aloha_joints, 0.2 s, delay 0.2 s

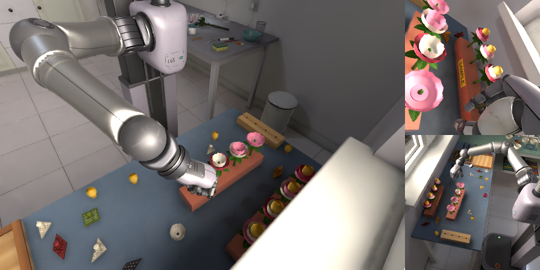R joints 121 58 45 82 -44 -46 -47, 560 -254 143, 0 0 -100, 66 75 0, 7, tips 12 25 104, 13 54 106, 6 37 63, -8 34 55. Torso joints 704. Base. Camera 723 -423 549, -51 50 -70, 66 75 6
[2.113, 1.007, 0.789, 1.433, -0.764, -0.811, -0.824, 0.09, 0.012, 0.025, 0.104, 0.013, 0.054, 0.106, 0.006, 0.037, 0.063, -0.008, 0.034, 0.055, 0.704, 0.000, 0.000, 0.000]

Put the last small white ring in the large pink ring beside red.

[1.809, 0.978, 0.870, 1.164, -0.592, -0.792, -1.151, 0.10, 0.012, 0.025, 0.104, 0.012, 0.055, 0.106, 0.006, 0.037, 0.062, -0.008, 0.034, 0.056, 0.704, 0.000, 0.000, 0.000]
